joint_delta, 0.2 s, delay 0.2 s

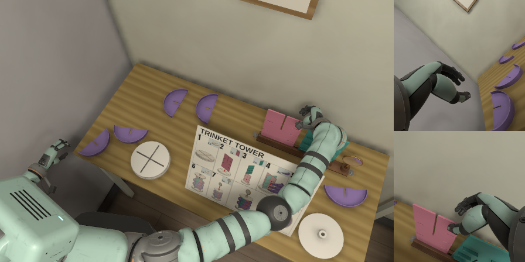R joints 46 71 -25 40 122 -62 9, 572 -604 253, 24 42 -87, 93 -36 8, 32, tips 13 17 105, 20 62 105, 5 62 105. L joints -21 30 -1 134 35 -30 10, 384 259 171, 64 -18 -75, -72 19 -67, 26, tips 13 -20 104, 20 -59 105, 5 -59 105. Torso joints 317. Base. Camera 1 -376 1222, 44 12 -89, 14 -99 -6

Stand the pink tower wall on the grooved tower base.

R502483496491485514495501t500500500i500500500 L500500500500500500500499t500500500i500500500m500500500 B500500500
